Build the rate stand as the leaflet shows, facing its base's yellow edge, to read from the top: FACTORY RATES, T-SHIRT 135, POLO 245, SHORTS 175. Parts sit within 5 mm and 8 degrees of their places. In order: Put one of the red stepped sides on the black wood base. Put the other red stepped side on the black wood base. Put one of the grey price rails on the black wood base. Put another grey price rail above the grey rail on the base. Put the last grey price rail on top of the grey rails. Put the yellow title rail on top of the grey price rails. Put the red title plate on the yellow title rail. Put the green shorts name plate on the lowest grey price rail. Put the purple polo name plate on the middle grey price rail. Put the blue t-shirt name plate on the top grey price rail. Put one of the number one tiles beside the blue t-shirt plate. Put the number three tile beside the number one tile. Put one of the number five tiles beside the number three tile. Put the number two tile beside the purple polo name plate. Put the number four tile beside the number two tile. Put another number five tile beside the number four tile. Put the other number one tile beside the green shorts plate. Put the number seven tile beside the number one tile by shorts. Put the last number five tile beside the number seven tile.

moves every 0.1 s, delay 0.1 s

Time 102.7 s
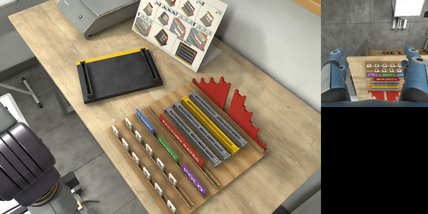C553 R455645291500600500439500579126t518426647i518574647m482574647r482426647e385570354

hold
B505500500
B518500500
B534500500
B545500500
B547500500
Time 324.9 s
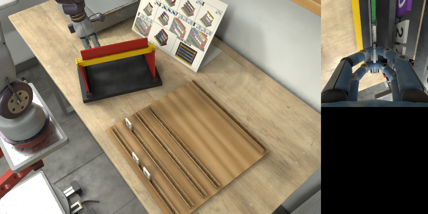C553 R434695471516599496529491405001t519492646i518509646m482506645r482495645e391568413

R506505502497500510500
R506505502497500509500
R504505501498500506500
R502503500
R501501501
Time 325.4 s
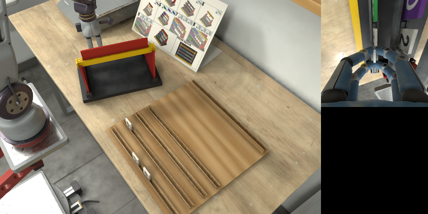C553 R436698471503600492530491405001t519492646i518509646m482506645r482495645e397570419

hold
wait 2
Rt500506498i500491497m500493497r500507497
Rt500501500i500499500m500499500r500501500
Rt500499500i500501500m500501500r500499500
hold
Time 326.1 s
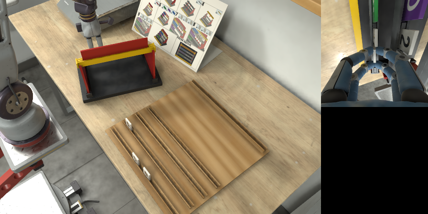C553 R436698472503600492530492405004t519491647i518511647m482507646r482493646e397570419

Rt500499499i500501499m500501499r500499499
hold
Rt500496500i500504500m500503500r500497500
Rt500497500i500503500
Ri500502500m500504500r500496500
Rt500499500m500503501r500496501
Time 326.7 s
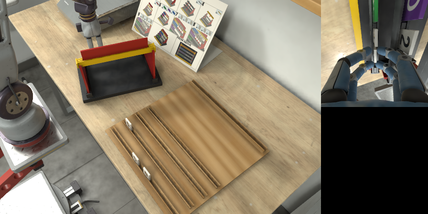C553 R436698472503600492530492405011t519487646i518514646m482510645r482490645e397570419

R500494499t500498500i500501500m500504501r500495501
R500482499500499500500m500504501
R501468499500496500500i500501500
R501456497500490501500t500499500
R503449493500486501500
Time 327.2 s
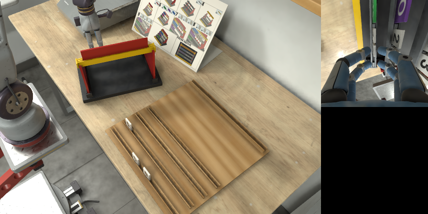C553 R436685471504600493537492407014t519485646i518515646m482515646r482485646e392568411

R505447488500483502500
R508450482500481502500
R511453474500480502500
R514461466499481502500
R517470458499481502500
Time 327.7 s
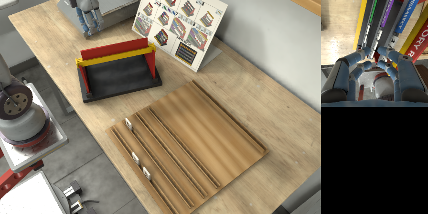C553 R441659459503600494566494426015t519485646i518515646m482515647r482485646e382565394

R519481453500480502500
R520490449500480501500
R521499448499481501500
R521505448499481501500
R521511449500480501500
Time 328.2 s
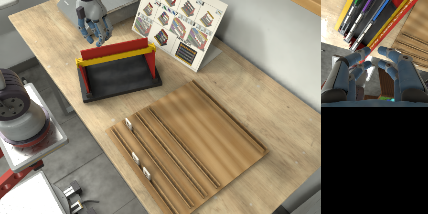C553 R452654432502600496589497454015t519485646i518515646m482515647r482485646e374565387

R520515449500480501500
R520519450499480501500
R520522450499481500500
R520524451500481500500
R519526452500480501500
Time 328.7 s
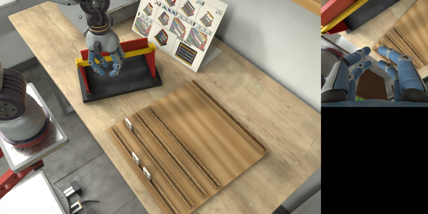C553 R463664405501600498599499489015t519485646i518515646m482515647r482485646e377565390

R519527453500480501500
R519529454500480500500
R518531455500481500500
R518532456499481500500
R518533456499480500500
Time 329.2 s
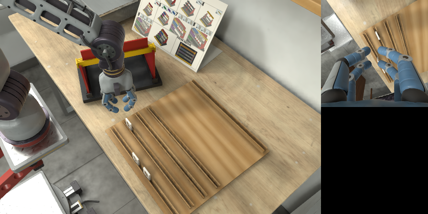C553 R473679381500600499597500525015t519485646i518515646m482515647r482485646e393566389

R517535457500480500500
R517537459500480500500
R516539461500481500500
R514537467500485500500
R510532477500491500500
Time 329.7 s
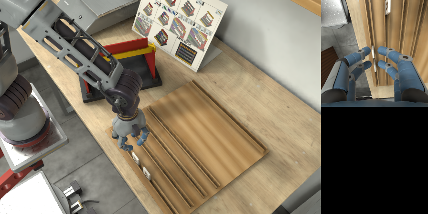C553 R481698359500600501583500557015t519485646i518515646m482515647r482485646e415571379

R506523488
R502511495499499499500
hold
hold
hold
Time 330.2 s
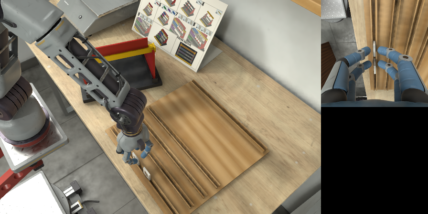C553 R482704356500600500580500559015t519485646i518515646m482515647r482485646e419574377

R500507501
R500514501500501501500
R500516501
R500513500
R499508500
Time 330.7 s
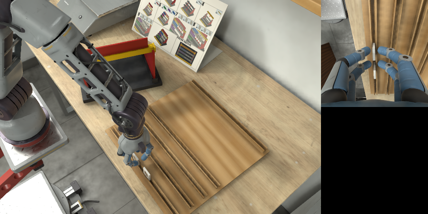C553 R483710356499600500581500559015t519485646i518515646m482515647r482485646e424576376

hold
hold
Rt500501500i500499500m500498500r500501500
Rt500504500i500496500m500495500r500504500
hold
Rt500504500i500496500m500495500r500505500
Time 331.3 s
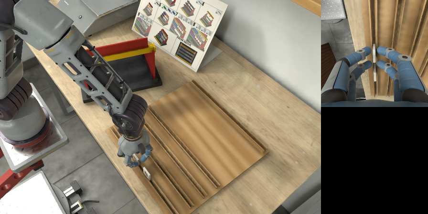C553 R482710356499600500581500559009t519488646i518512646m482512647r482488646e424576376

Rt500504500i500496500m500495500r500505500
Rt500504500i500496500m500495500r500505500
Rt500502500i500495500m500495500r500505500
Ri500497499m500498499r500502499
Rt500506497i500491496m500492496r500508496
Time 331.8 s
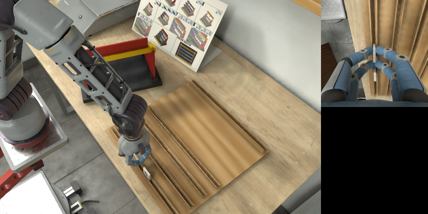C553 R482710356499600500581500559004t519490647i518509647m482507647r482493647e424576376

Rt500510495i500486493m500486493r500513493
Rt500512494i500484492m500485492r500515492
Ri500484492m500485492
hold
hold
R500489500
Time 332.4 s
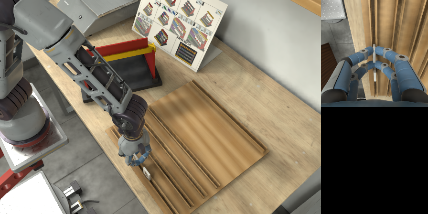C553 R482710356499600500581500559001t519492646i518508646m482505646r482494645e424576376

R500476501
R498463504500503499500
R496455510500507499500
R490453519500512499500
R485456528500516499500
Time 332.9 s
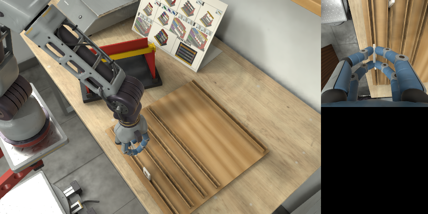C553 R480691361501600500586499550001t519492646i518508646m482505646r482494645e408569382

R482459534500518499500
R481463537500519499500
R480466539501519498500
R479467540501519498500
R478469542501519499500
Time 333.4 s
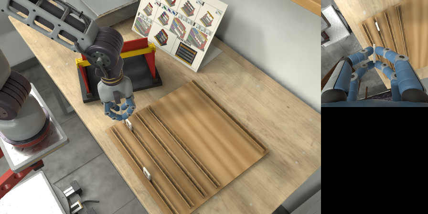C553 R471672379504600499598496521001t519492646i518508646m482505646r482494645e388565389

R478471543501519499500
R478473544502519498500
R477475545502519498500
R476477546502519499500
R476479546502519499500
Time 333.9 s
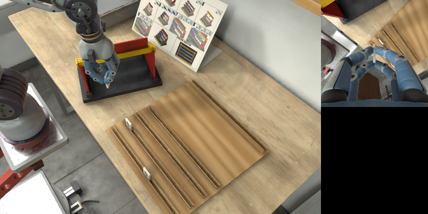C553 R459657402508600498599492486001t519492646i518508646m482505646r482494645e367565389

R476482547502519498500
R476485549502518498500
R476489550502518499500
R475492550503519499500
R475497550503519498500
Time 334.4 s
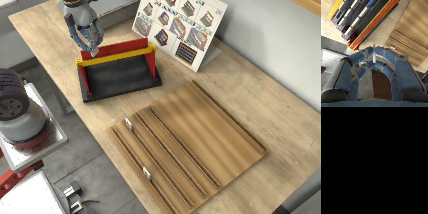C553 R444649430511599498586489450001t519492646i518508646m482505646r482494645e362567378

R474503551503519498500
R475512550503519498500
R476520547503519498500
R479530543503519499500
R481538538503518499500
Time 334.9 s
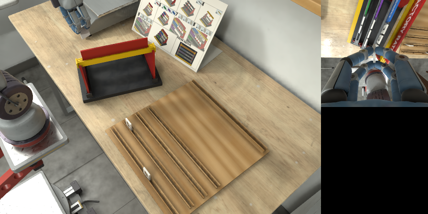C553 R431656455515599497562488423001t519492646i518508646m482505646r482494645e373565382

R485545530504518498500
R488550523504519498500
R492554516504518498500
R495553510503516498500
R497544505502511499500
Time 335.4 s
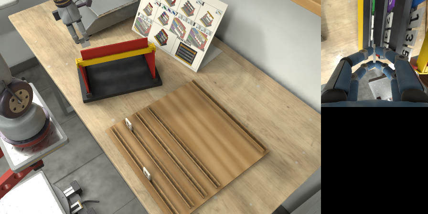C553 R425682467517598497533491406001t519492646i518508646m482505646r482494645e383565399

R499534502502506499500
R499518500
R499506500
hold
hold
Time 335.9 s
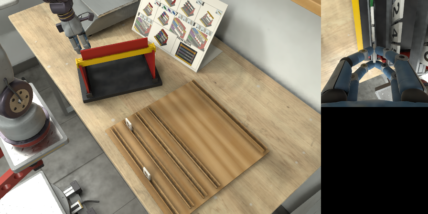C553 R425691467518598498528492404001t519492646i518508646m482505646r482494645e385566405

R502503501
R503506502
R502507502
R500507500
R498506499
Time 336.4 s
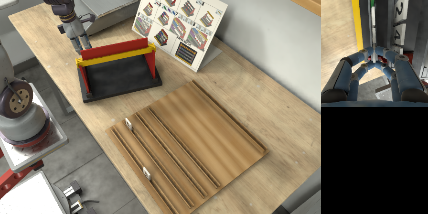C553 R425694468518598498528493404001t519492646i518508646m482505646r482494645e387566408

R497503499500500501500
R499502501499500505500
R503503502498500509500
R506505502497500510500
R506505501497500509500
